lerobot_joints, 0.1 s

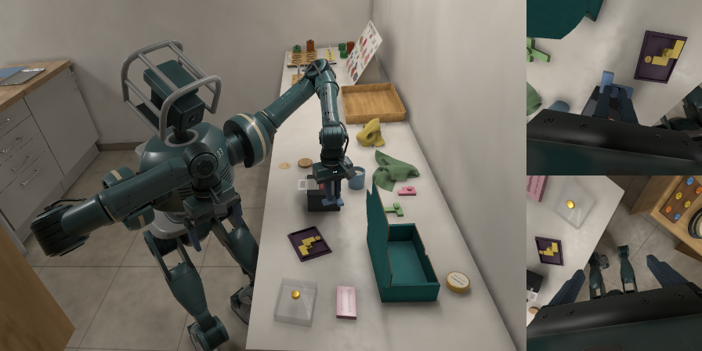R joints 125 34 -90 108 -56 99 -103, 352 -103 244, 0 0 -100, 0 -100 0, 110. L joints -22 123 27 124 116 -75 17, 355 298 121, 1 1 -100, -46 -89 -1, 15. Torso joints 266. Base. Camera 952 -368 851, -67 46 -58, 63 77 -11
{"right_j1.pos": 124.9, "right_j2.pos": 34.1, "right_j3.pos": -89.9, "right_j4.pos": 108.3, "right_j5.pos": -56.1, "right_j6.pos": 99.0, "right_j7.pos": -103.0, "right_grip.pos": 100, "left_j1.pos": -21.6, "left_j2.pos": 122.6, "left_j3.pos": 26.9, "left_j4.pos": 123.7, "left_j5.pos": 115.8, "left_j6.pos": -75.4, "left_j7.pos": 16.8, "left_grip.pos": 14, "t1.pos": 266.3, "forward.pos": 0.0, "left.pos": 0.0, "turn_left.pos": 0.0}

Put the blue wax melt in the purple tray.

{"right_j1.pos": 124.9, "right_j2.pos": 34.1, "right_j3.pos": -89.9, "right_j4.pos": 108.3, "right_j5.pos": -56.1, "right_j6.pos": 99.0, "right_j7.pos": -103.0, "right_grip.pos": 100, "left_j1.pos": -26.3, "left_j2.pos": 130.5, "left_j3.pos": 31.2, "left_j4.pos": 129.1, "left_j5.pos": 118.0, "left_j6.pos": -67.3, "left_j7.pos": 29.3, "left_grip.pos": 10, "t1.pos": 266.2, "forward.pos": -0.1, "left.pos": 0.0, "turn_left.pos": 0.0}
